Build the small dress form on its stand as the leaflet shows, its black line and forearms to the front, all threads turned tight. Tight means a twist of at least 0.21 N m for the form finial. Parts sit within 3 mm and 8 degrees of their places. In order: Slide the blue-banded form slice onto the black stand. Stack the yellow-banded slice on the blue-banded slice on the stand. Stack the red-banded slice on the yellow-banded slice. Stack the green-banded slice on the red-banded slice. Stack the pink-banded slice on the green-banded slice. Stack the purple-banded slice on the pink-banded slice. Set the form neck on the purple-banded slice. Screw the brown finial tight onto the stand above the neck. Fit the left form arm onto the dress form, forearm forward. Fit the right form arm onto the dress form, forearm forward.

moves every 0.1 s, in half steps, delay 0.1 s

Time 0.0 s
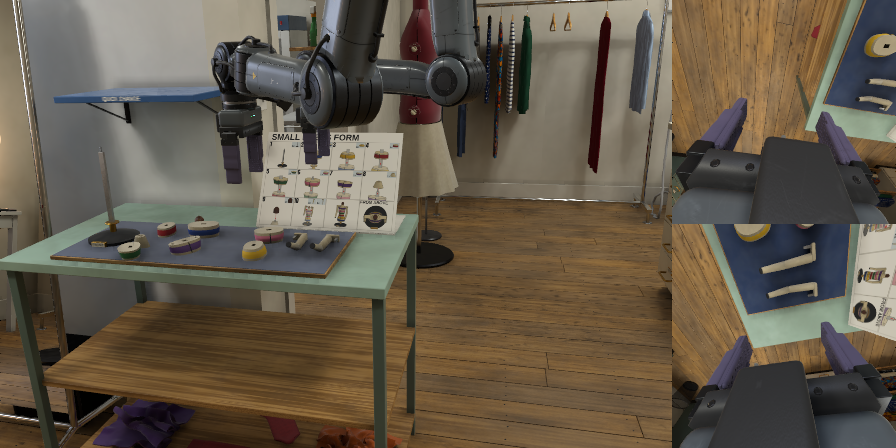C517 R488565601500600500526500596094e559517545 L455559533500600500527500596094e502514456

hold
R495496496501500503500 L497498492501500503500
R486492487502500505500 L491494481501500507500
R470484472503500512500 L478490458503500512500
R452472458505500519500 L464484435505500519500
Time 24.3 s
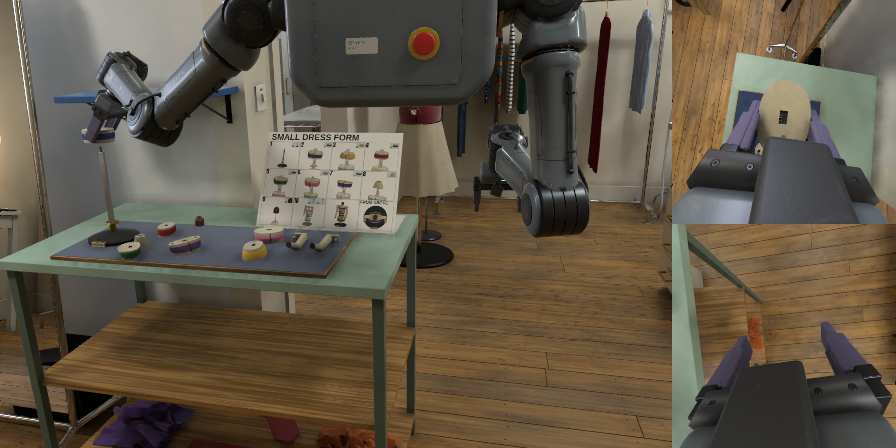C517 R599601604509587549598500482094e591567488 L338556646442580517529500596058e405534560

L500532500
L500538500
L500552500
L498566499e491500482
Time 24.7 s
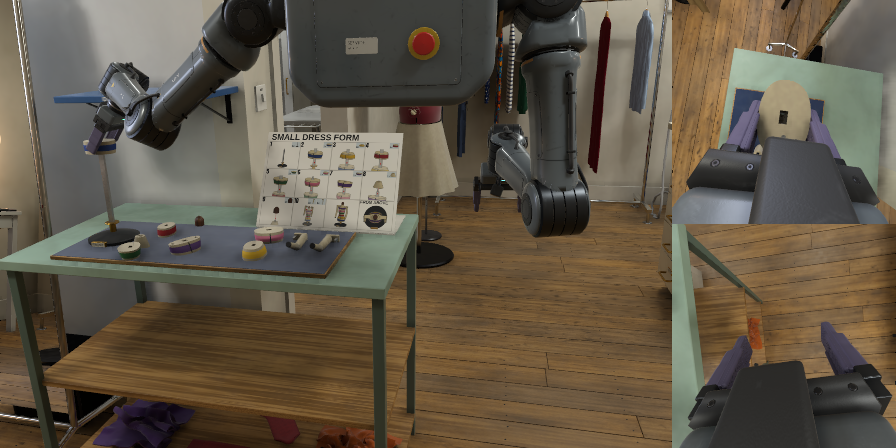C517 R599601604509587549598500482094e591567488 L338563646442580517529500596058e405535558

L498578499
L498586499
L499590502
L498590499
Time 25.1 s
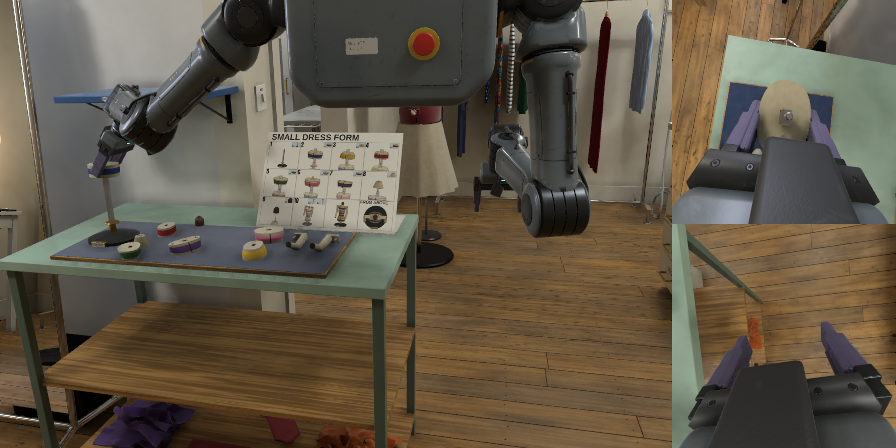C517 R599601604509587549598500482094e591567488 L338580646442580517529500596058e404535555

L498590499
L498588499
L497578501
L497562501500500500517
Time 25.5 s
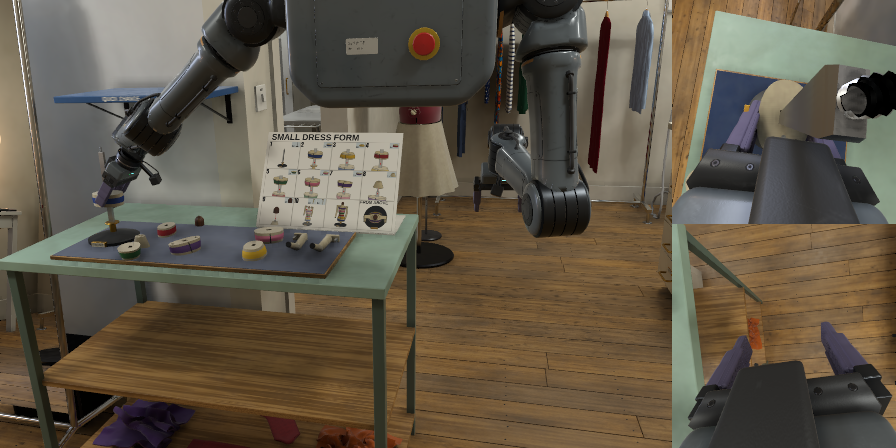C517 R599601604510587549598500482094e591567488 L338600646442580517529500596058e406537557

L497540501
L498522499
hold
hold
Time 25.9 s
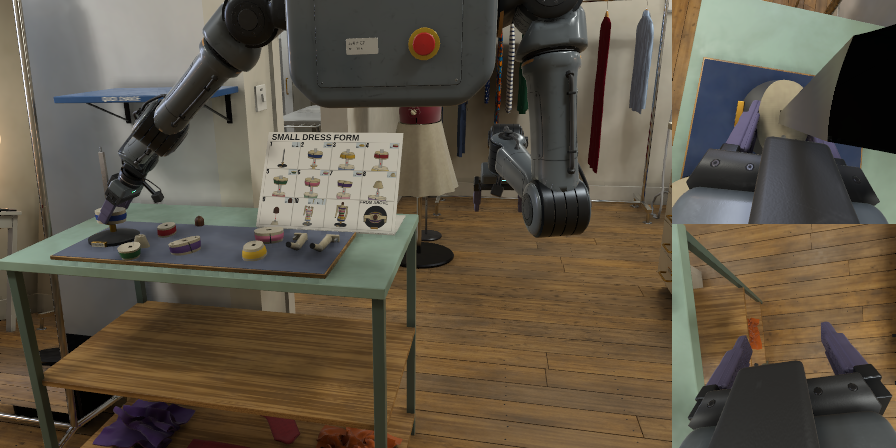C517 R599601605509587549598500482094e591567489 L338610646442580517529500596068e408538560

L502500501
hold
hold
hold
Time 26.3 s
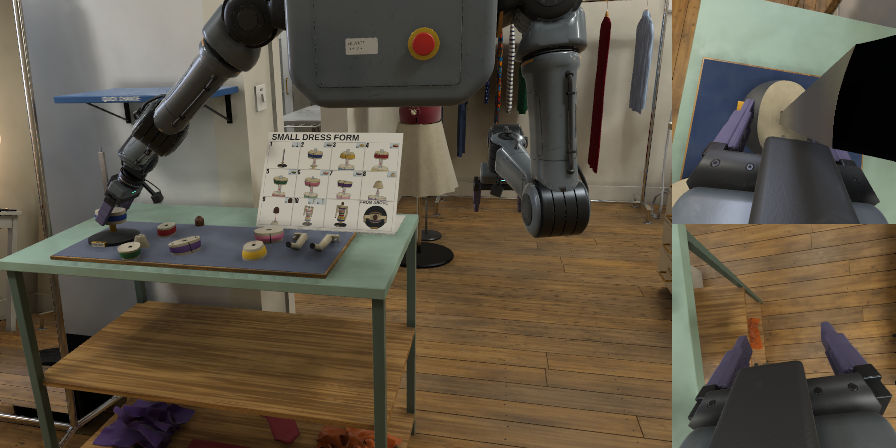C517 R599601604509587549598500482094e591567488 L338610646442580517529500596075e408538560

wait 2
E505500
E521498
E546496
E575494
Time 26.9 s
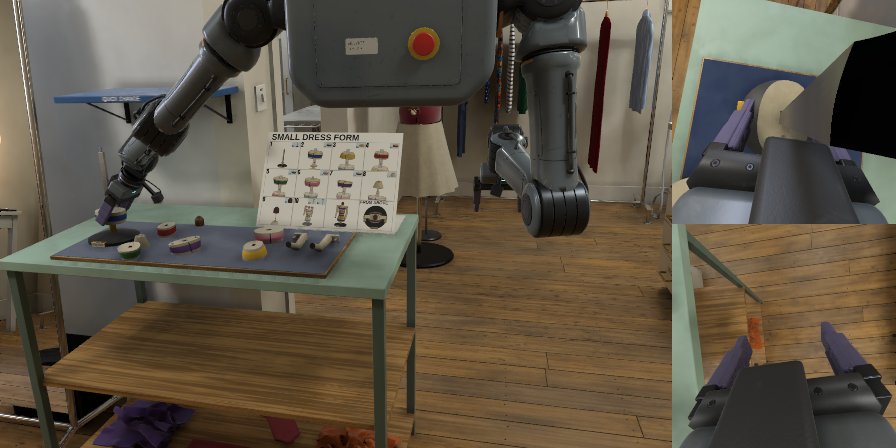C517 R599601604509587549598500482094e591567488 L338610646442580517529500596075e408538560

E602492
E626490
E644489
E658488
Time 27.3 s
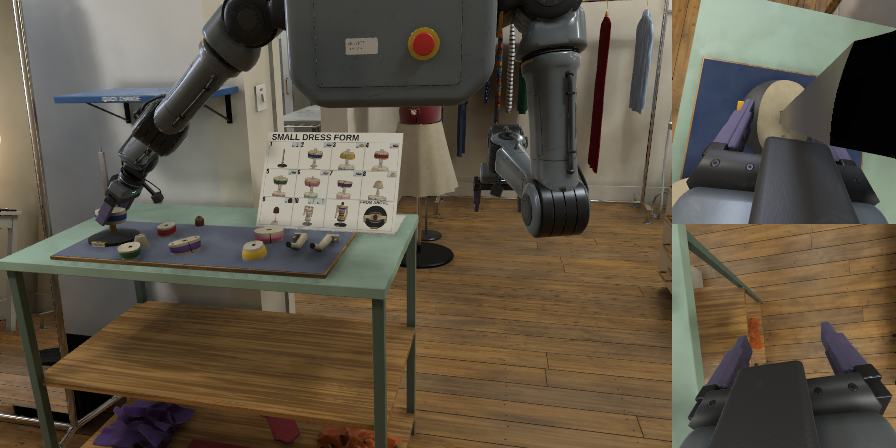C517 R599601604509587549598500482094e591567488 L338610646442580517529500596075e408538560

E664487
E665487
E659488
E646489
